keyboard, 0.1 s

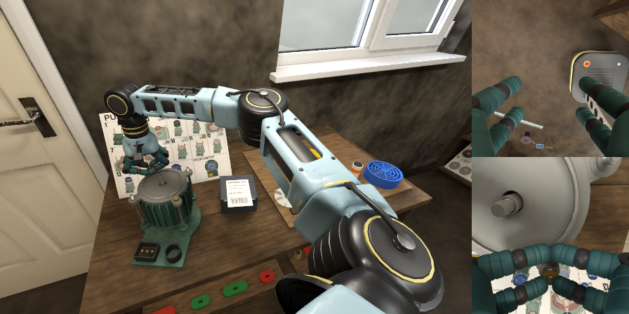R -247 398 445, -2 100 1, -95 -1 -32, 0, tips 19 -6 108, 19 7 108, -19 9 110, -19 -10 110. L -451 331 -226, 0 100 0, 65 0 76, 56, tips 19 36 131, 19 -36 131, -19 -37 131, -19 36 131. Base. Head -49 37. Camera 572, 0 61 79, 100 0 0

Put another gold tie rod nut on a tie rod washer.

R> a3 w1 e12 L> x1
